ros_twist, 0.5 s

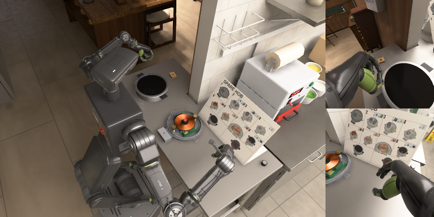R 414 -336 118, -5 47 -88, 99 11 1, 36, tips 15 21 125, 23 72 125, 7 73 125, -10 40 66, -22 39 59. L 424 422 190, 3 -39 -92, -99 8 -6, 0, tips 17 -39 106, 20 -51 108, 7 -43 68, -10 -41 60, -21 -41 54. Base. Camera -174 -710 1205, 35 54 -76, 85 -52 2

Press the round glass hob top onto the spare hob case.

right_twist: {linear: {x: -0.001, y: 0.000, z: 0.000}, angular: {x: 0.00, y: 0.00, z: 0.00}}
right_gripper: {position: 0.036}
right_thumb: {thumb_x: 0.000, thumb_y: 0.000, thumb_z: 0.000}
right_index: {index_x: 0.000, index_y: 0.000, index_z: 0.000}
right_middle: {middle_x: 0.000, middle_y: 0.000, middle_z: 0.000}
right_ring: {ring_x: 0.000, ring_y: 0.000, ring_z: 0.000}
right_little: {little_x: 0.000, little_y: 0.000, little_z: 0.000}
left_twist: {linear: {x: -0.064, y: 0.081, z: -0.034}, angular: {x: -0.17, y: 0.09, z: 0.32}}
left_gripper: {position: 0.001}
left_thumb: {thumb_x: 0.000, thumb_y: 0.000, thumb_z: 0.000}
left_index: {index_x: 0.000, index_y: 0.000, index_z: 0.000}
left_middle: {middle_x: 0.000, middle_y: 0.000, middle_z: 0.000}
left_ring: {ring_x: 0.000, ring_y: 0.000, ring_z: 0.000}
left_little: {little_x: 0.000, little_y: 0.000, little_z: 0.000}
cmd_vel: {linear: {x: 0.000, y: 0.000}, angular: {z: 0.000}}
